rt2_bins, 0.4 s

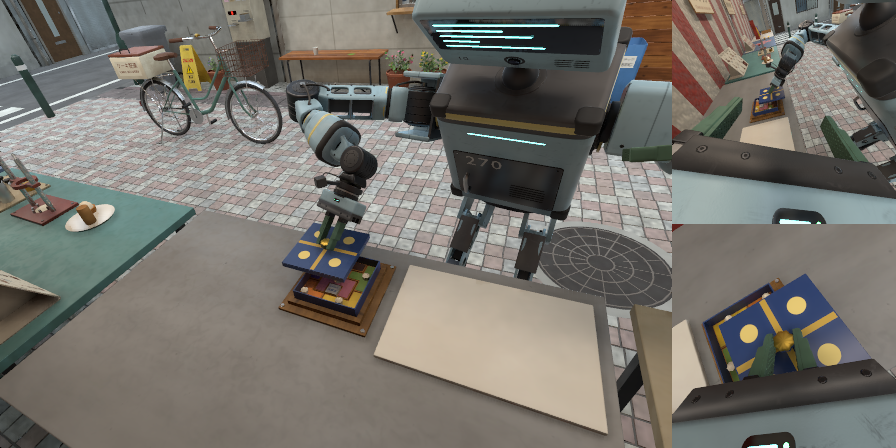R 514 -295 91, 67 -10 -74, -17 -99 -1, 25. L 338 225 347, 11 -97 -23, -90 0 -43, 110. Camera 1006 155 651, -61 -51 -61, -57 81 -11

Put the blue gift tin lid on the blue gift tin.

0 140 145 128 128 128 126 213 128 128 128 128 128 128 0
